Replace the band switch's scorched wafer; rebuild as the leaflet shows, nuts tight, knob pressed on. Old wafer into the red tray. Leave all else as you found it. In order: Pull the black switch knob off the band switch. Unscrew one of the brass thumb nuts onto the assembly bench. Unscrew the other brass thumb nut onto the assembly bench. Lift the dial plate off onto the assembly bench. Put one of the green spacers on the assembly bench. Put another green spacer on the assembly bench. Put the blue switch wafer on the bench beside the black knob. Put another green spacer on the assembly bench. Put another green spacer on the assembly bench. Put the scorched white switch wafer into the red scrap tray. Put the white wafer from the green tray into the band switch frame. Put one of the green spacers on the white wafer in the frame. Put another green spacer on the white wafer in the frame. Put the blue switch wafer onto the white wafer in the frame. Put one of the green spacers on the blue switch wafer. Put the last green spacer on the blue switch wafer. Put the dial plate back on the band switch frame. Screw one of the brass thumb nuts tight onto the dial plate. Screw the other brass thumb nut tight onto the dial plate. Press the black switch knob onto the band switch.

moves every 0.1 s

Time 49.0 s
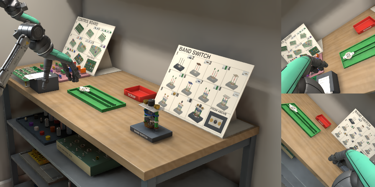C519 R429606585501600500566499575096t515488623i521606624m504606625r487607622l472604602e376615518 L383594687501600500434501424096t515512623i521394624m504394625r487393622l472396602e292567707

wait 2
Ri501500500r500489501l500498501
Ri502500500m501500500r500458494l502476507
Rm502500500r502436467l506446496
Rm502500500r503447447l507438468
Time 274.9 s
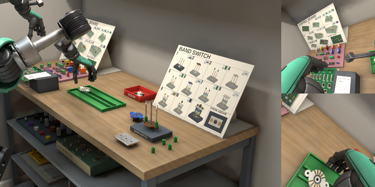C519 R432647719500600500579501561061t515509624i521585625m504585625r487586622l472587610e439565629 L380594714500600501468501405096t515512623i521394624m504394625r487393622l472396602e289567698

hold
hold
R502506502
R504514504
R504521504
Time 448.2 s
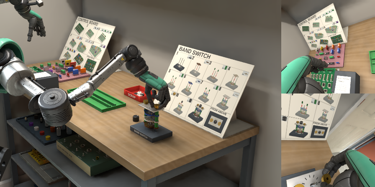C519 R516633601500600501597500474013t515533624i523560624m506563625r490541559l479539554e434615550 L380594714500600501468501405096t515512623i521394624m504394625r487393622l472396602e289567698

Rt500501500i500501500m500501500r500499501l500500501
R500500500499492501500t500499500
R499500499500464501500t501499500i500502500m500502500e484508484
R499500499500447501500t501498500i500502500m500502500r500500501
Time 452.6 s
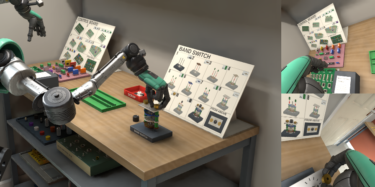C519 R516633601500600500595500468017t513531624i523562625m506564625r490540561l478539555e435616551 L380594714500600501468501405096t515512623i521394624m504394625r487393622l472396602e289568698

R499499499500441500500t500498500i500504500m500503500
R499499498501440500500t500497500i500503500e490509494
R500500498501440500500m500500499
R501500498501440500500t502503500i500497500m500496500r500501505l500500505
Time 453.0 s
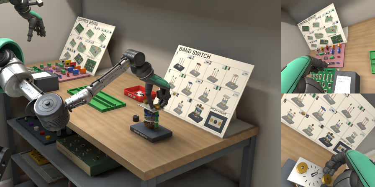C519 R516633600499600499581501558023t513529624i524566625m506567625r490540561l478539555e431619548 L380594714500600501468501405096t515512623i521394624m504394625r487393622l472396602e289567698

R501499499501440500500
R500499499501454500500i500497501
R500499500501479499500t501500500
R500500500500509499500t500506498i500499499m500498499r500500499l501500499e495502494
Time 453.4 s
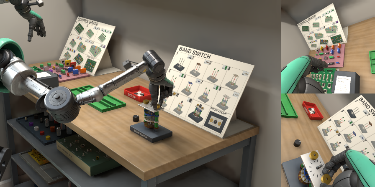C519 R516633600500600500532500595017t516531624i524563626m506564625r490541566l478539560e437616554 L380594714500600501468501405096t515512623i521394624m504394625r487393622l472396602e289567698

R499500500500537500500t501513496i499496498m500495498r500500497l501500497
R499500500500553500500t501518494i499494497m500493497
R499499501500559500500r500500497l501500497
R500499502500560500500i499492498m500493497r500500497l501500497
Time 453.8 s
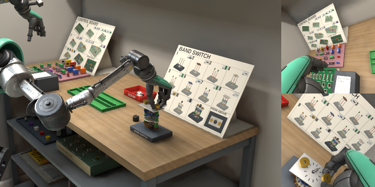C519 R516633600499600499583501556013t515534623i524562624m506563624r490540563l479539557e430619548 L380594714500600501468501405096t515512623i521394624m504394625r487393622l472396602e289568698

R501499503500560499500e504491500
R501499502500559499500t503515495r500500497l500500498
R501499501500559500500r500500497l500500498
R501499501499547500500
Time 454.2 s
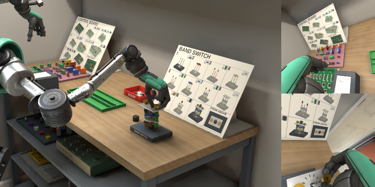C519 R516633600500600501597500475013t515534623i524561625m506562624r490540559l479539554e434616550 L380594714500600501468501405096t515512623i521394624m504394625r487393622l472396602e289567698

R501499501499525500500r500501497l500501498e513488511
hold
hold
hold
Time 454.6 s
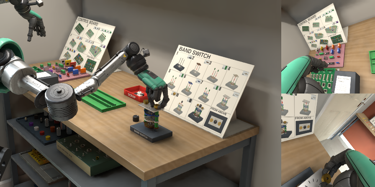C519 R516633601501600500589500454013t514534624i524561625m506562624r490541557l479540552e437613553 L380594714500600501468501405096t515512623i521394624m504394625r487393622l472396602e289567698

R500499500500498501500t502508498i499497499m500496499
R500499500500493501500t499500500i500499500m500500501
R500499500500473501500t500499500i500501500m500501500
R499500500500453500500t500499500i500502500m500502500
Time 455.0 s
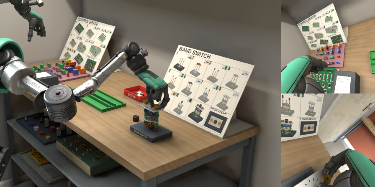C519 R516633601499600500595501469016t514532624i524562625m506563625r490541557l479540552e436614551 L380594714500600501468501405096t515512623i521394624m504394625r487393622l472396602e289567698

R498500500500443500500t500498500i500503500m500502499e480513483
R499500499500441500500t500498500i500503500m500502500
R500499499501441500500
R500499499502441500500t501502501i500498501m500499501r500499509l500499508
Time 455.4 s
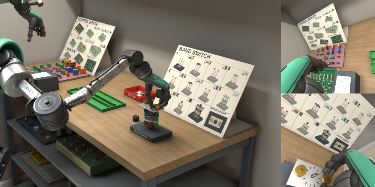C519 R516633600499600499587501549021t514530624i524565625m506566625r490541557l479540552e430619547 L380594714500600501468501405096t515512623i521394624m504394625r487393622l472396602e289568698

R500500499501440500500i500496500m500496500
R501500498501444500500t501503500
R501499499501466499500i500499499m500500499l500500502
R500499500500493499500t500509497i499497499m500498499r500500499l500500499
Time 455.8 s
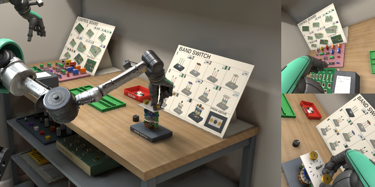C519 R516633600500600500533500594017t516531625i524562625m506563625r490540566l478539560e437616553 L380594714500600501468501405096t515512623i521394624m504394625r487393622l472396602e289568698

R499500501499524500500t500516495i499494498m500495498r500500497l501500497e487505487
R499500501499547501500t500511497i499496499m500497499
R499499501500557500500t501512497i499496499m500497499r500500497l501501497
R500499501500559499500t502513496i499495498m499495498r500500497
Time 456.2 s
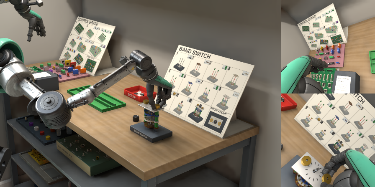C519 R516633600499600499577501564015t514533624i524562625m507564625r491540563l479540557e431618547 L380594714500600501468501405096t515512623i521394624m504394625r487393622l472396602e289567698

R500500502500559499500t503514495i499494498m499493497l500500498
R501500502500560500500t503516495i499493498m499492497r500500497l500500498
R501499501500560500500t503516494i499493498l500500498e519483513
R501499500500556500500t502512496i499495498m500494498
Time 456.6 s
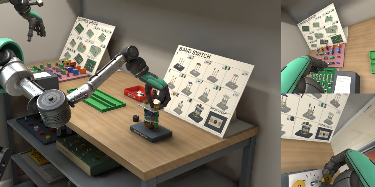C519 R516633601500600500599500485013t515534624i524561625m506563624r491540559l479540554e433615549 L380594714500600501468501405096t515512623i521394624m504394625r487393622l472396602e289568698

R501499500499534500500t501504499i500498499m500498499r500500501l500500501
R500499499499508500500t500499500i500501500m500501500
R499500499500476501500t500499500i500502500m500502500
R499500499500453501500t500499500i500503500m500502500e480513482
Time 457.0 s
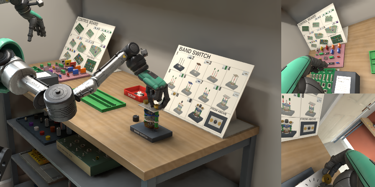C519 R516633601500600500595500469017t515532624i524562625m506564625r491540560l479540555e435614551 L380594714500600501468501405096t515512623i521394624m504394625r487393622l472396602e289568698

R499499499500443500500t500498500i500503500m500503500
R499499498501441500500t499498500i500502500m500503500
R500499499501440500500t500497500m500502500r500500501e496505498
R500500499501439500500t500502500i500500501m501498501r499500506l500499505
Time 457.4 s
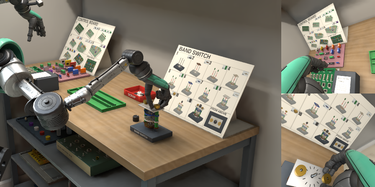C519 R516633600499600499587501549022t515530624i524565625m506568625r491540560l479540555e430618547 L380594714500600501468501405096t515512623i521394624m504394625r487393622l472396602e289568698

R500499499501440500500t500503500i500498501m501497501
R501499499502444500500i500497500m500496500
R501498500502466499500t500502500i500496500m500495500
R500499500501493499500t500503499i500499499m500498499l501500499
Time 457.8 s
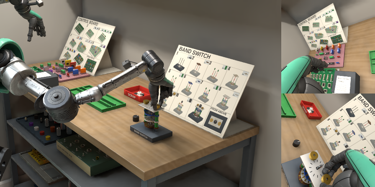C519 R516633600500600500533500594017t516531625i524562625m506564625r490540566l478539560e437615553 L380594714500600501468501405096t515512623i521394624m504394625r487393622l472396602e289568698

R500500500499524500500t500511497i499497499m500497498r500501498l501500497
R499500500499547500500t501517494i499494498m500494497r500500497e480508480
R499499501500557500500t501518494i499493498l501500497
R499499502500559499500i499493498m499492497r500500497l501500497
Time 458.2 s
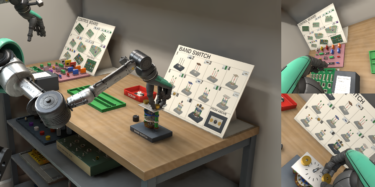C519 R516633600499600499577501564013t515534624i524561625m507564625r490540564l479539557e431617547 L380594714500600501468501405096t515512623i521394624m504394625r487393622l472396602e289568698

R500500502500559499500t502515495m499491497r500500497
R501500502500560500500l500500498e510500510
R501499501500560500500i499493498r500500497l500500498
R501499501500556500500t502512496i499495498m500493497
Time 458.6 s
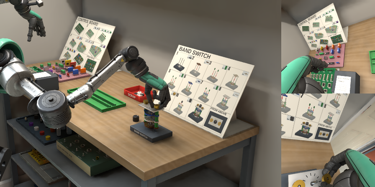C519 R516633601500600500600500495013t515534624i524560625m506563625r490540561l479539555e433617549 L380594714500600501468501405096t515512623i521394624m504394625r487393622l472396602e289568698

R501499500499534500500t501504499i500498499m500498499r500501500l501500500
R500499500499507500500t500499500i500501500m500501500r500500502l500500501
R499500500500477501500i500502500m500502500
R498500499500454501500t500499500i500503500m500502500l500500501e481511483
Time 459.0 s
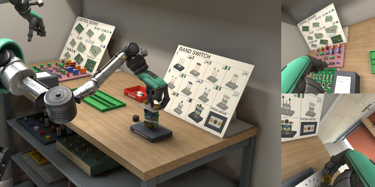C519 R516633601500600500595500469016t515532624i524562625m506564625r490540561l479539555e436616552 L380594714500600501468501405096t515512623i521394624m504394625r487393622l472396602e289568698

R499500499500443501500t500498500i500503500m500503500
R499499498500440500500m500503500
R500500498501440500500
R500500499501440500500t500502500i500500501m500498500r500500505l500500505
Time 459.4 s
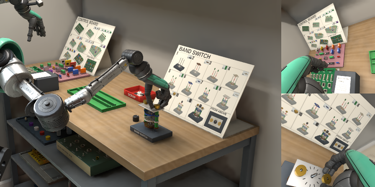C519 R516633600500600499592501540021t515530624i524564625m506567625r490540562l479539555e430620548 L380594714500600501468501405096t515512623i521394624m504394625r487393622l472396602e289567698

R501499499501440500500i500498501m500496501
R501499499501444500500t500503500i500497500m500496500
R500499499501466500500t500499500i500496500m500495500
R500499500501493499500t500502499i500499499m500499499r500501500l501500500
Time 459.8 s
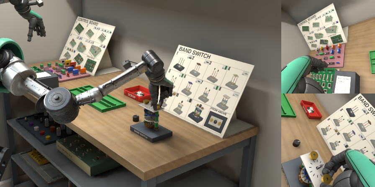C519 R516633600500600500535500594017t515531624i524562625m506564625r490540566l478539560e437616554 L380594714500600501468501405096t515512623i521394624m504394625r487393622l472396602e289567698

R500500500500524500500t500509497i499497499m500497498r500501498l501500498e488507488
R499500500499547500500t501514496i499496498m500496498r500500497
R498499501499557500500t501511497i499497499m500497498r500500497l501500497
R499499502500559499500t502510497i499496499m500495498r500500497
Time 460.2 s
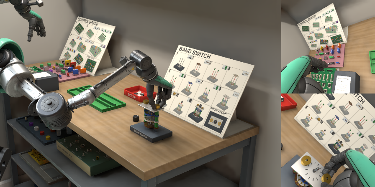C519 R516633600499600499577501564014t514534623i524561625m506564625r490540564l479539558e431619548 L380594714500600501468501405096t515512623i521394624m504394625r487393622l472396602e289568698

R500500502500559499500t503511497i499494498m500493497r500500497l501500497e497496495
R500499502500560500500t503513496i499493498m500492497r500500497
R501499502500560500500t503515495i499493498r500500497l500500498
R501499501500556500500t502511497i499495499m500494498e523482519
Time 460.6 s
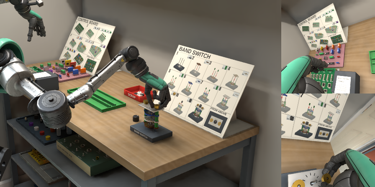C519 R516633600499600500600501495013t514534623i524561625m506564624r491540561l480539555e433617549 L380594714500600501468501405096t515512623i521394624m504394625r487393622l472396602e289568698

R501499501499534499500t501504499i500499499m500498499r500500501
R500499500499507500500t500499500i500501500m500501500l500500501
R499500500499476501500t501499500i500502500m500502500
R499500500500454501500t501498500i500503500m500502500e481513483
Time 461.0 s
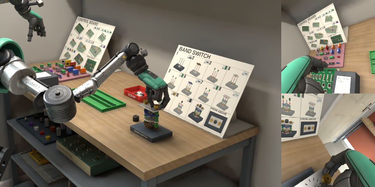C519 R516633601500600500595500469017t514532624i524562625m506565625r491540561l479539555e435615551 L380594714500600501468501405096t515512623i521394624m504394625r487393622l472396602e289567698

R499500499500443501500i500503500m500502500
R499499498500441500500t500498500
R500499499501440500500m500500499
R500500498501440500500t501501501i500500501m500498501r499500505l500500504
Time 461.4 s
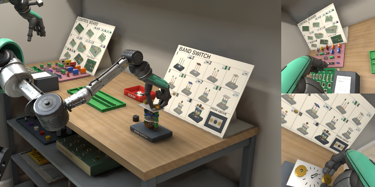C519 R516633600499600499587501549021t514530624i524565625m506567625r491540561l479539555e430619547 L380594714500600501468501405096t515512623i521394624m504394625r487393622l472396602e289568698

R501499498501440500500t501503501i500497501m500496501
R501499499501444500500e522483518
R501499500501466500500t500501500i500499500m500499500
R500499500501493499500t500508498i499497499m500497499r500501499
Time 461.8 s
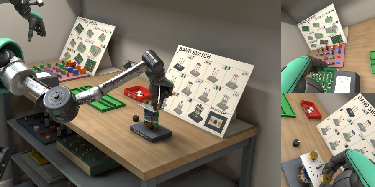C519 R516633600500600500535500594017t516531625i524562626m506564626r490540566l479539559e437615553 L380594714500600501468501405096t515512623i521394624m504394625r487393622l472396602e289567698

R499500500500524500500t501515495i499495498m499494497r500500497l500500497
R499500501499547500500t501519493i499493497m499492496l501500497
R499499502500557500500r500500497
R499499502500559499500t502517494i499492498m500491497r500500497l501501498
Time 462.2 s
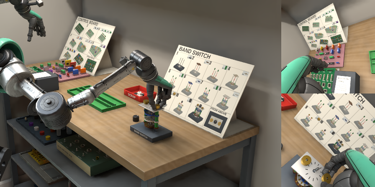C519 R516633600499600499577501564013t514534624i524561624m506563625r490540563l479539557e431619548 L380594714500600501468501405096t515512623i521394624m504394625r487393622l472396602e289567698

R500499502500559499500l501501498e498494495
R501499502500560500500r500500497l500500498
R501499502500560500500t503517494r500500497l500500498
R501499501499556500500
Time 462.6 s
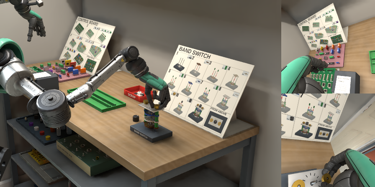C519 R516633601500600501599501484012t514534624i524560625m506563625r490540560l479540554e433616549 L380594714500600501468501405096t515512623i521394624m504394625r487393622l472396602e289568698

R501499501499536500500t504516495r500501497l500501498e517486515
R500499500499515500500
R500499500499503500500
Rt504514496i499495498m500493497r500501499l500501498
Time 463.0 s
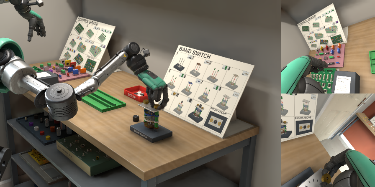C519 R516633601501600501589500454013t514534624i524560625m506562625r490541557l478541552e437612553 L380594714500600501468501405096t515512623i521394624m504394625r487393622l472396602e289567698

Rt503510497i499496499m500495498l500501499
R500499501500498501500t501504499i500499499m500498499l501500500
R500498501500492501500t499500500i500501500m500501500r500499501l500499501
R499499500500473500500t500499500i500501500m500501500
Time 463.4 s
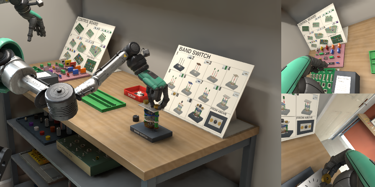C519 R516633601500600500591500458015t515533624i524561625m506564625r490541557l478541552e437613552 L380594714500600501468501405096t515512623i521394624m504394625r487393622l472396602e289567698

R499499500500453500500t500498500i500502500m500502500e480514482
R498499499500443500500t500498499i500503500
R499499499501441500500t500495500i500504500m500504500r500500501l501500501
R500499499501440500500t500495500i500504500r500500503l500500503
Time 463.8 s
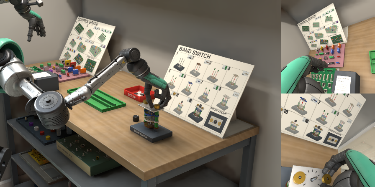C519 R516633601499600499595501530020t515530624i524564625m506566626r490540558l478541552e430618547 L380594714500600501468501405096t515512623i521394624m504394625r487393622l472396602e289568698

R501500499501440500500t500502501i500498501m501500500r500500508l501498507e506499506
R501499499501441500500t500505500i500496500m500499500
R500499498501445500500m500499500
R500499499501466499500t501504499m500498499
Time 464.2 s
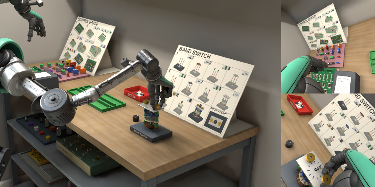C519 R516633600499600499542501591019t515531625i524562625m506567626r490540566l479539559e436616552 L380594714500600501468501405096t515512623i521394624m504394625r487393622l472396602e289568698

R500500500500493500500t501509497i499497499m500495498r500500499l500501499
R500500500499524500500t501515495i499494498m500492497r500500497l501500497
R499499501500546500500t501518494i498493498m500492497l501500497e479510480
R499499502500557499500r500500497l501501497
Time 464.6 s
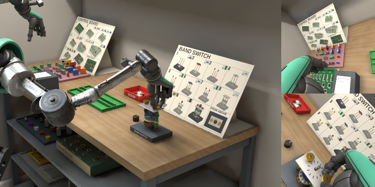C519 R516633600499600499561501579013t515534624i524560625m506564624r490540563l479539557e433617549 L380594714500600501468501405096t515512623i521394624m504394625r487393622l472396602e289568698

R500499502500559499500i499493498r500500497l501500497
R500499502500560500500t503516495m499493498l500500498
R501500502500560500500r500500497l500500498
R501500502499560499500t504516495r500500497l500500498e519494518
